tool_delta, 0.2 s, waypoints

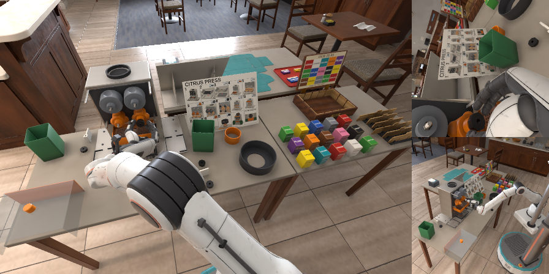R -282 599 619, -28 1 96, 83 51 23, 40, tips 21 36 176, 33 97 178, 9 98 178, -14 58 88, -31 57 80. Base. Camera 827, 0 74 67, 100 0 0

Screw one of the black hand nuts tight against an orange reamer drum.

R500499500499503446499t500500500i500500500m500499500r500501503l501500504 B500500500
